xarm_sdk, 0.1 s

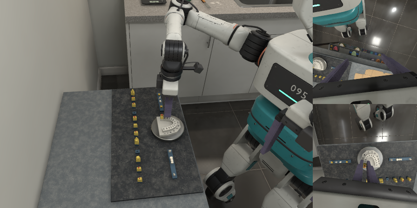R 379 -277 941, 0 0 -100, 57 82 0, 13. L 322 137 1094, 0 0 -100, 0 100 0, 128. Camera 746 226 1584, -38 -61 -70, -86 51 3
right.set_servo_cartesian([379.3, -276.6, 941.3, -179.9, 0.1, 145.3])
right.set_gripper_position(88)
left.set_servo_cartesian([322.0, 136.6, 1093.6, 180.0, 0.0, -180.0])
left.set_gripper_position(850)

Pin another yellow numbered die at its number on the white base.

right.set_servo_cartesian([380.0, -277.3, 939.3, -179.9, 0.1, 145.2])
right.set_gripper_position(49)
left.set_servo_cartesian([322.0, 136.6, 1093.7, 180.0, 0.0, -180.0])
